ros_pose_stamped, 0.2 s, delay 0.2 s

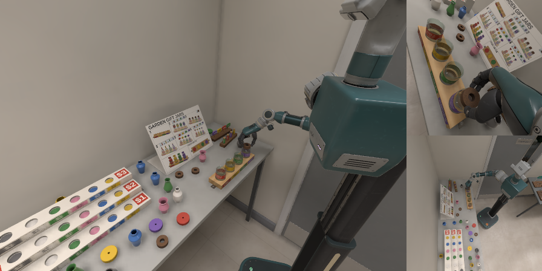R 255 -468 115, 0 1 -100, 99 17 0, 40, tips 15 19 124, 24 74 126, 6 73 125, -10 42 56, -22 41 51. Base. Camera 349 553 780, 15 -84 -53, -98 -19 3
pose: {position: {x: 0.2555, y: -0.4678, z: 0.1151}, orientation: {x: -0.645, y: -0.764, z: -0.005, w: 0.004}}
gripper: {position: 0.0399}
thumb: {thumb_x: 0.0150, thumb_y: 0.0188, thumb_z: 0.1243}
index: {index_x: 0.0237, index_y: 0.0739, index_z: 0.1256}
middle: {middle_x: 0.0062, middle_y: 0.0735, middle_z: 0.1250}
ring: {ring_x: -0.0100, ring_y: 0.0421, ring_z: 0.0562}
little: {little_x: -0.0217, little_y: 0.0413, little_z: 0.0510}
base: {forward: 0.0000, left: 0.0000, turn_left: 0.000}

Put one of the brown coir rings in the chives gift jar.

pose: {position: {x: 0.2544, y: -0.4669, z: 0.1053}, orientation: {x: -0.645, y: -0.764, z: -0.011, w: 0.008}}
gripper: {position: 0.0252}
thumb: {thumb_x: 0.0160, thumb_y: 0.0329, thumb_z: 0.1214}
index: {index_x: 0.0226, index_y: 0.0661, index_z: 0.1243}
middle: {middle_x: 0.0062, middle_y: 0.0674, middle_z: 0.1232}
ring: {ring_x: -0.0105, ring_y: 0.0416, ring_z: 0.0567}
little: {little_x: -0.0212, little_y: 0.0409, little_z: 0.0513}
base: {forward: 0.0002, left: 0.0000, turn_left: 0.000}
